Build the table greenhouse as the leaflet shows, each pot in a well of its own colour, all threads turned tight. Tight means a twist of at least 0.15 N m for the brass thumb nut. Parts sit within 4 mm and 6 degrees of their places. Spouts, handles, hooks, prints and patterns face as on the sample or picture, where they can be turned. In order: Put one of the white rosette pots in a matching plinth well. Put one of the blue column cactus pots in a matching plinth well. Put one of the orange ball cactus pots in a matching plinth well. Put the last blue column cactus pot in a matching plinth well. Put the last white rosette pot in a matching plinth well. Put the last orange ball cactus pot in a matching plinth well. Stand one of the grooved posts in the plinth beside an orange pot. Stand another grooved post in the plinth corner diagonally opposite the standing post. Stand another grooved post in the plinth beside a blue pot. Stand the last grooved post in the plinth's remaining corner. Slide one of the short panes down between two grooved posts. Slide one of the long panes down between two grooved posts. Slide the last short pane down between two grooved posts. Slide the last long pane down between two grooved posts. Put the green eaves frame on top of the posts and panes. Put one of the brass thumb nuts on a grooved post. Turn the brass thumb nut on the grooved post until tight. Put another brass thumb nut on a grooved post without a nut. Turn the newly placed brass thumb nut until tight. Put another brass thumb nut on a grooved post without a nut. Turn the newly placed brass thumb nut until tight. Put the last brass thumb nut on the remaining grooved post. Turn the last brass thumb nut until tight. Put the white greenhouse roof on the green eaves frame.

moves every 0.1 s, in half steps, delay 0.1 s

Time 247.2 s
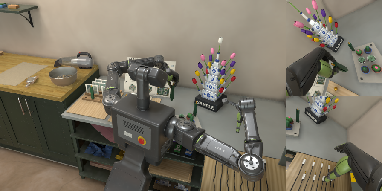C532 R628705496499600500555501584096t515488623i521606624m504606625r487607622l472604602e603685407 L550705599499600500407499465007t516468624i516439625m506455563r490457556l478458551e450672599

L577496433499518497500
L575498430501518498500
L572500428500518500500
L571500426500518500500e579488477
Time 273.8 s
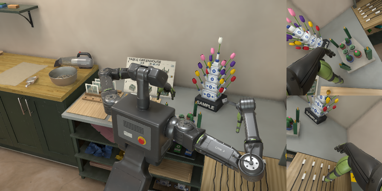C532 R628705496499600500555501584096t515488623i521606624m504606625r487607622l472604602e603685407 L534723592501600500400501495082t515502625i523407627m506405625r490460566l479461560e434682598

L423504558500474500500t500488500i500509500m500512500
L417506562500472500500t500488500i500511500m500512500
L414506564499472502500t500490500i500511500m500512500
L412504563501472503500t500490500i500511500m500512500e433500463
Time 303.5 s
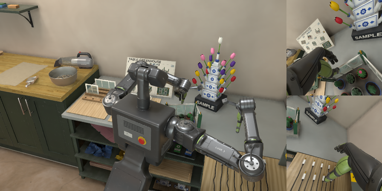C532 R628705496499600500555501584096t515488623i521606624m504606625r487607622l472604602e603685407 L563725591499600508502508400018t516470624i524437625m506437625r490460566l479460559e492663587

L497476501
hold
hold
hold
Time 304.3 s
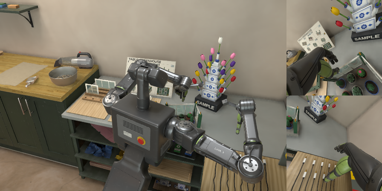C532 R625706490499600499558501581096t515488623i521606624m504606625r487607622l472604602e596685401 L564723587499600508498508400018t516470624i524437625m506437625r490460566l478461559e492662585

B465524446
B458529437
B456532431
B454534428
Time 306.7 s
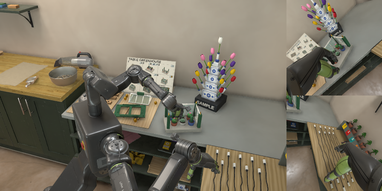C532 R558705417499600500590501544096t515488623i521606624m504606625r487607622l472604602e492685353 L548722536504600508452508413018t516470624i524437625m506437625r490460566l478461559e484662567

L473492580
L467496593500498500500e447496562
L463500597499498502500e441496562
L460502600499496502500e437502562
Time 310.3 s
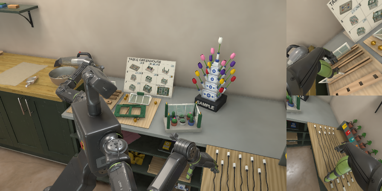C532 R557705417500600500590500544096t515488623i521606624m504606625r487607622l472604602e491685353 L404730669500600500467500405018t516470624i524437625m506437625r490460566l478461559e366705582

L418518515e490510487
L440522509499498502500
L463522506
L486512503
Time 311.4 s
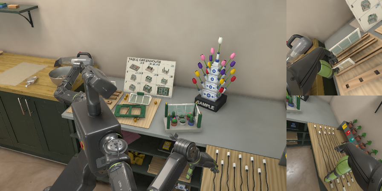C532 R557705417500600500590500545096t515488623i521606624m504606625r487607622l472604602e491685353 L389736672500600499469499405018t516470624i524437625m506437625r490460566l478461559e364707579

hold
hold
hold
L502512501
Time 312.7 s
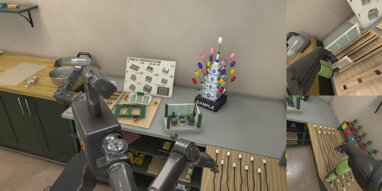C532 R557705417500600500590500544096t515488623i521606624m504606625r487607622l472604602e491685353 L389743672499600500470500405018t516470624i524437625m506437625r490460566l478461559e364708578

Lt500495500i499506500m500505500
Lt500495500i499506500m500505500
Lt500496500i500506500m500505500
Lt500496500i500506500m500505500
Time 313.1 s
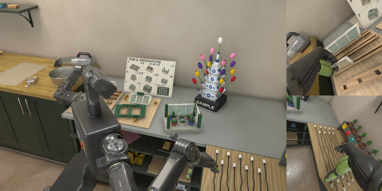C532 R557705417500600500590500545096t515488623i521606624m504606625r487607622l472604602e491685353 L389743672499600500470500405004t515463624i524445626m506444626r490460566l478461559e364708578

L503494499t500499499i500502499m500501499
L503478499t501493497i499503498m500502498r500499499l501500499
L507460499t501488496i498505497m499504497r500500497l501500497
L519438495500502500500t502485495i499504498m499505498
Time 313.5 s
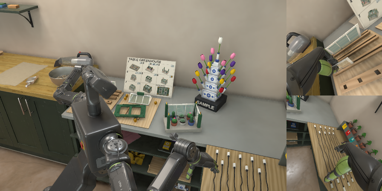C532 R557705417500600500590500545096t515488623i521606624m504606625r487607622l472604602e491685353 L389741672499600500470500405001t515464625i524449626m506447625r490460566l479461559e363708578

L533424490500506500500i499503497m500504498r500500497l501500497e509484515
L557424483500512500500t502485495i499503498m500505498r500500497l501500497e514486519
L581434478500516500500i499505497r500500497e516486520
L597452472500518500500
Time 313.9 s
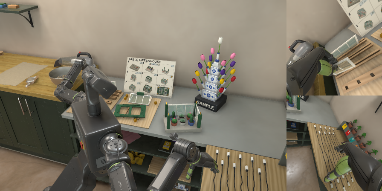C532 R557705417500600500590500544096t515488623i521606624m504606625r487607622l472604602e491685353 L396727670499600500466500406000t515461624i523447626m506447625r490460562l479461555e365704581

L601468467501520498500t502488496i499508497m499507497r500500497l500500498
L604478464501522498500
L603482463501522498500
L602484461500520500500r499499498l500499499
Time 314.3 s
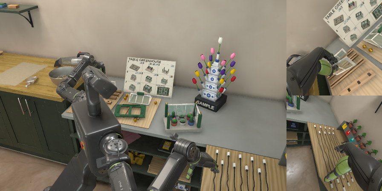C532 R557705417500600500590500545096t515488623i521606624m504606625r487607622l472604602e491685353 L420719662500600501450501413000t515461624i525447626m506447625r491461558l479461553e369700586

L603484457500520500500e522488520
L602484454501522498500e524490521
L598484453501522498500r500498499l500499499
L597484450501522498500
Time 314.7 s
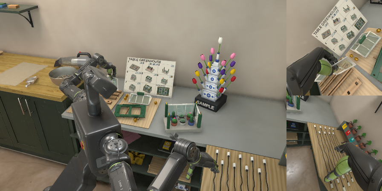C532 R557705417500600500590500544096t515488623i521606624m504606625r487607622l472604602e491685353 L439716654501600502439502421000t515461624i525447626m506447625r490460557l479460552e372698589

L598482448501522498500
L597484446501522498500
L595484445501522498500r500499499l500499500
L594482442501522498500
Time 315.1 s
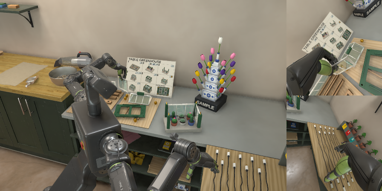C532 R557705417500600500590500544096t515488623i521606624m504606625r487607622l472604602e491685353 L460713643501600502427503432000t515461624i525447626m506447625r490458556l478459551e379692594

L591482439501522498500
L589484438501522498500
L588484435501522498500
L587484433501522498500
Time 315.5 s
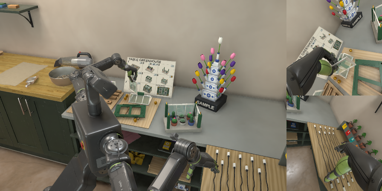C532 R558705417500600500590500545096t515488623i521606624m504606625r487607622l472604602e491685353 L482709628503600502415504447000t515461624i525447626m506447625r490457556l478458551e391684601

L585482432501522498500e558462516
L584484431501520498500
L583482429501520498500
L580484425499522497500
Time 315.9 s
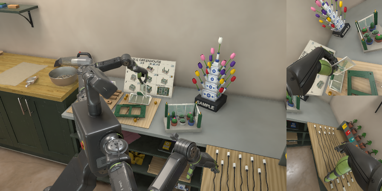C532 R558705417499600500590501545096t515488623i521606624m504606625r487607622l472604602e491685353 L499706616504600503409505459000t515461624i525447626m506447625r490457556l478458551e401678603

L577484426499522497500
L576484424501522498500e572464500
L574484423501520498500e571462496
L573484420499520497500e573468492
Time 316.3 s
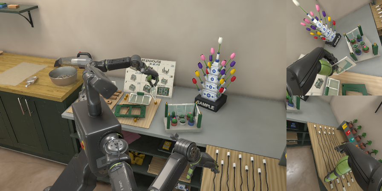C532 R558705417499600500590501545096t515488623i521606624m504606625r487607622l472604602e491685353 L518703597505600502403506477000t515461624i525447626m506447625r490457556l478458551e420669604

L569488419499522497500e572474489
L563494423501520498500
L555498432501516498500
L541508450499512497500
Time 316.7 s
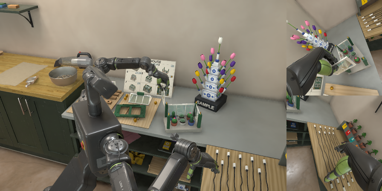C532 R558705417499600500590501545096t515488623i521606624m504606625r487607622l472604602e491685353 L532701582506600501401506490000t515461624i525447626m506447625r490457556l478458551e432665602

L525516467499508497500i497508497m500507496
L511512485
L500504496500502500500
hold
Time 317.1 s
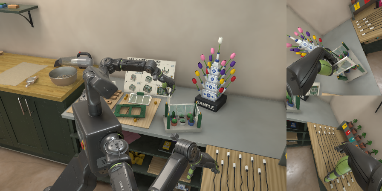C532 R558705417499600500590501545096t515488623i521606624m504606625r487607622l472604602e491685353 L538704573507600500400507496000t515461624i524447626m507447625r490457556l478458551e440665601

hold
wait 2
L497498503
L494498504
hold
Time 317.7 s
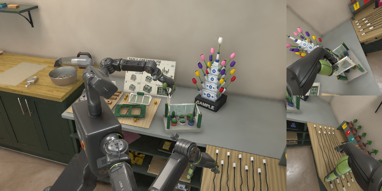C532 R558705417499600500590501545096t515488623i521606624m504606625r487607622l472604602e491685353 L538704574507600500400507497000t515461624i524447626m507447625r490457556l478458551e439665601

hold
hold
L497506501499500502500
L497514501498500504500
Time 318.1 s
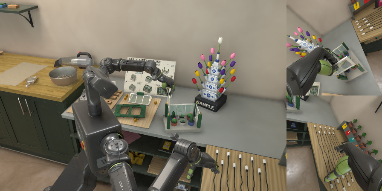C532 R558705417499600500590501544096t515488623i521606624m504606625r487607622l472604602e491685353 L538705574506600500400506497000t515461624i524447626m507447625r490457556l478458551e439665601

L497520501
L497520501
L497520503
L497518501
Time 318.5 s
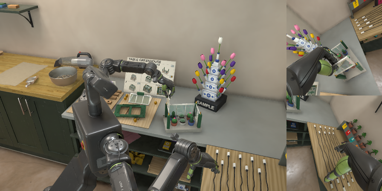C532 R558705417499600500590501545096t515488623i521606624m504606625r487607622l472604602e491685353 L537709574505600500400505497000t515461624i524447626m507447625r490457556l478458551e439667601

L498518499
L498516499
L499510502
hold
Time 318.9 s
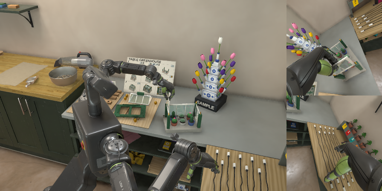C532 R558705417499600500590501545096t515488623i521606624m504606625r487607622l472604602e491685353 L538713574505600500400505497000t515461624i524447626m507447625r490457556l478458551e440668602

L497498501
hold
L497500501e498494499
L497514501e500498500
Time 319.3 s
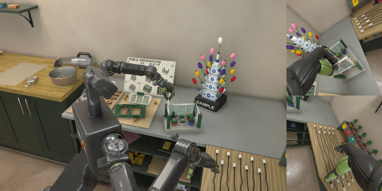C532 R558705417499600500590501545096t515488623i521606624m504606625r487607622l472604602e491685353 L537713574505600500400505497000t515461624i524447626m507447625r490457556l478458551e439669602

L498530499
L499544502
L499548502
L497552501
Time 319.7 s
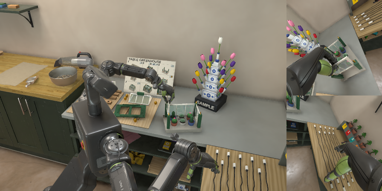C532 R558705417499600500590501545096t515488623i521606624m504606625r487607622l472604602e491685353 L538722574505600500400505497000t515461624i524447626m507447625r490457556l478458551e440671602

L497550501t501488496i498507497m499507496
L499550502502500501500
L499550502
L499542502e504510500
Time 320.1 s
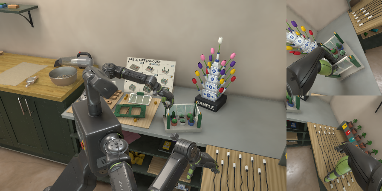C532 R558705417499600500590501545096t515488623i521606624m504606625r487607622l472604602e491685353 L538733574504600500400505497000t515462624i523447626m506447624r490457556l478458551e441676603

L497530501
L497516501
hold
hold
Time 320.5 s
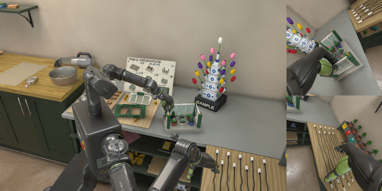C532 R558705417499600500590501545096t515488623i521606624m504606625r487607622l472604602e492686353 L537738574505600500400505497000t515462624i523447626m506447624r490457556l478458551e441677603

Lt501491497i499505498m499505497
Lt500497499i500502499m500502499
Lt500501500i500499500m500499500
Lt500503500i500497500m500497500
Lt500505500i500495500m500495500
Lt500508500i500491500m500492500r500500503l501502502
Lt500505500i500493500r500501504l500501503
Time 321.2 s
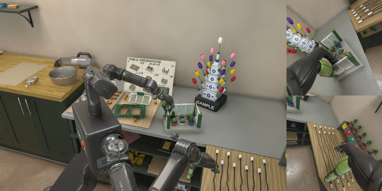C532 R558705417499600500590501545096t515488623i521606624m504606625r487607622l472604602e492686353 L537738574505600500400505497008t515466624i523443626m506443624r490457556l478458551e441677603

Lt500502500m500496501r500502507l501502506
L498494499r500501504l500501504
L497480501r500500504
L493460506r500500502l500500502
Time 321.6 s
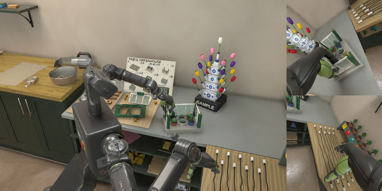C532 R558705417499600500590501545096t515488623i521606624m504606625r487607622l472604602e492686353 L537737574505600500400505497017t515469624i523437626m506437625r490459562l478461557e441676603

L481442520500496500500r500500502
L468434534500490500500r500500502
L451444553500484500500l501500501
L437460571499482502500r500501501e426492510
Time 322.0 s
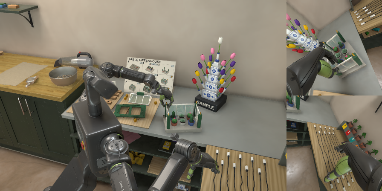C532 R558705417499600500590501545096t515488623i521606624m504606625r487607622l472604602e492686353 L533725579505600501400505492017t515469624i523437626m506437625r490459565l478461558e433673604

L429480581499480502500l500500501
L427494580500478500500
L424504581499476502500
L428504578501478503500
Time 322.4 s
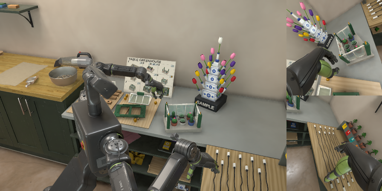C532 R558705417499600500590501545096t515488623i521606624m504606625r487607622l472604602e491685353 L520722594504600501402504478017t515469624i523437626m506437625r490460566l478461559e419675605

L427504580501478503500
L425504579500478500500
L425506579500476500500
L423506578499478502500
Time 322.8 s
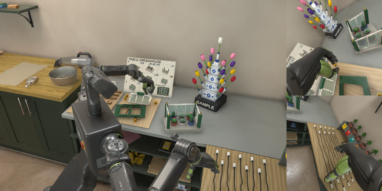C532 R558705417499600500590501545096t515488623i521606624m504606625r487607622l472604602e491685353 L502723613503600502408504460017t515469624i523437626m506437625r490460566l478461559e400682603

L423506578499478502500
L424506576499478502500
L424506576501476503500
L423506574501476503500
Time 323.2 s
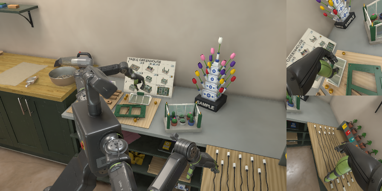C532 R558705417499600500590501545096t515488623i521606624m504606625r487607622l472604602e491685353 L485725630502600501416502445017t515469624i523437626m506437625r490460566l478461559e389687600

L423504574500478500500
L423504574500478500500
Re501500498 L421506573499478502500e474520485
L419506572499478502500
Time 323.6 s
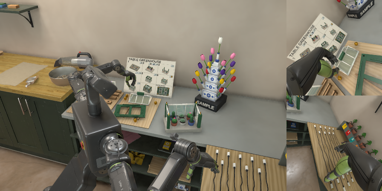C532 R557705417499600500590500545096t515488623i521606624m504606625r487607622l472604602e491685353 L470726644501600502425502433017t515469624i523437626m506437625r490460566l478461559e383689597

L420506570499478502500
L420506570499476502500
L420506570500476500500
L420504570500478500500
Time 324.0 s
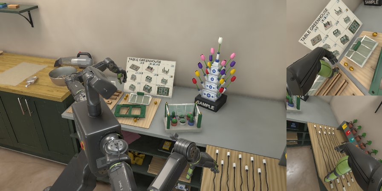C532 R557705417500600500590500545096t515488623i521606624m504606625r487607622l472604602e491685353 L450728662500600501440501420017t515469624i523437626m506437625r490460566l478461559e378692594

L419504568499478502500
Re501500498 L419506568499478502500e504504502
L420508566500478500500e509506504
L420508566502478501500
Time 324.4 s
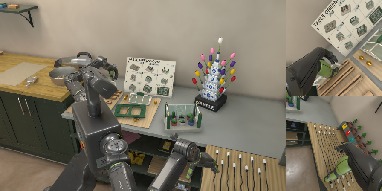C532 R557705417500600500590500545096t515488623i521606624m504606625r487607622l472604602e491685353 L432729677500600500454500411017t515469624i523437626m506437625r490460566l478461559e379692594

L425512559501480503500
L435518551499482502500
L453522539500486500500
L472522525502490501500
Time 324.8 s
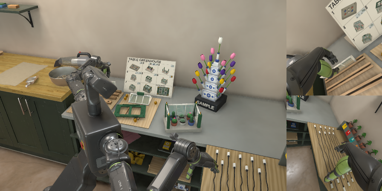C532 R557705417500600500590500545096t515488623i521606624m504606625r487607622l472604602e491685353 L418732688499600499466499406017t515469624i523437626m506437625r490460566l478461559e382691596

L489514511
hold
L501498498
hold
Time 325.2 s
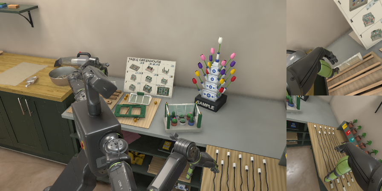C532 R557705417500600500590500544096t515488623i521606624m504606625r487607622l472604602e491685353 L414735691499600500470500405017t515469624i523437626m506437625r490460566l478461559e383690597

L503500499
L505512498
L506526496
L505532498
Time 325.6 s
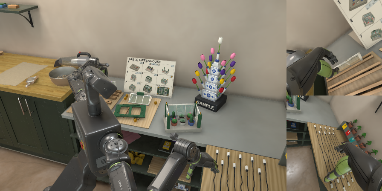C532 R557705417500600500590500544096t515488623i521606624m504606625r487607622l472604602e491685353 L414737691499600500470500405017t515469624i523437626m506437625r490460566l478461559e383690597

L503528499
L503516499
L501504498
hold
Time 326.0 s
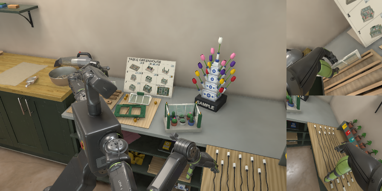C532 R557705417500600500590500545096t515488623i521606624m504606625r487607622l472604602e491685353 L414743691499600500470500405017t515469624i523437626m506437625r490460566l478461559e383690597

hold
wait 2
L505498498
hold
L505496498
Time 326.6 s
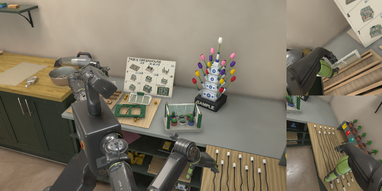C532 R557705417500600500590500545096t515488623i521606624m504606625r487607622l472604602e491685353 L414743691499600500470500405017t515469624i523437626m506437625r490460566l478461559e383690597

hold
hold
L498498499499500502500
hold
L500498500
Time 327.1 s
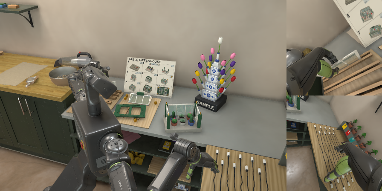C532 R557705417500600500590500545096t515488623i521606624m504606625r487607622l472604602e491685353 L414743691499600500470499405017t515469624i523437626m506437625r490460566l478461559e383690597

L500498500
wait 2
Lt500495500i500505500m500505500
hold
Li500506500m500505500
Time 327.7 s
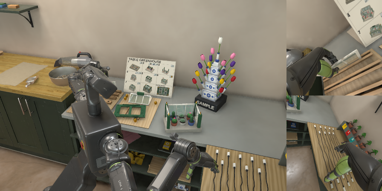C532 R557705417500600500590500545096t515488623i521606624m504606625r487607622l472604602e491685353 L414743691498600500470499405013t515467624i523439626m506440626r490460566l478461559e383690597

Lt500496500i500506500m500506500
Lt500496500i500506500m500505500
Lt500496500i500506499m500506499
L501494498t500499499i500502499m500501499
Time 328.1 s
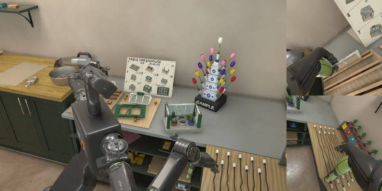C532 R557705417500600500590500545096t515488623i521606624m504606625r487607622l472604602e491685353 L414743691498600500470499405002t515463625i524447626m506447626r490460566l478461559e383690597

L501478498t501494498i499503499m500502499r500500499l501500499
L503458497t501489496i499504498m499504498r500500497l501500497
L514436488t501487496i499506498m499506497
L526422479500498500500r500500497l501500497
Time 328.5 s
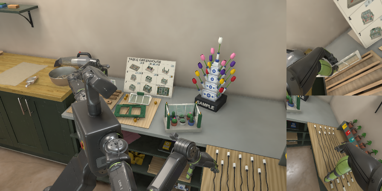C532 R557705417500600500590500544096t515488623i521606624m504606625r487607622l472604602e491685353 L414737691498600500470499405000t515462624i524447625m506447625r490460564l479461557e383690597

L546420463500496500500t501488496i498506498m500506497r500500497l500500498
L563432449500496500500i498507497r500500497l500500498
L575448441502496501500r500500497l500500498
L584464436503496499500
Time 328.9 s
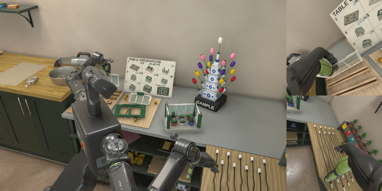C532 R557705417500600500590500544096t515488623i521606624m504606625r487607622l472604602e491685353 L427721680499600501473500404000t515461624i524447625m507447625r491460560l479460554e380690595

L587474433501494498500r500499497l500499498
L587478433501494498500
L590480432501496498500
L588480431501496498500r499499499l500499499
